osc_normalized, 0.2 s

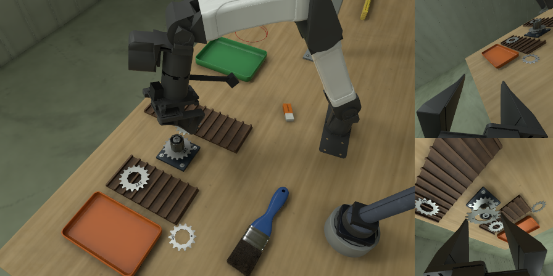R 413 -90 108, 10 21 -97, -74 67 7, 68. L 282 344 108, 88 -41 -26, -48 -69 -55, 75. Camera 188 340 665, 23 -57 -79, -93 -37 -1

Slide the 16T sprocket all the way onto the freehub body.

[0.024, 0.031, 0.002, 0.053, -0.017, 0.209, -0.70, 0.000, 0.000, 0.000, 0.000, 0.000, 0.000, -1.00]
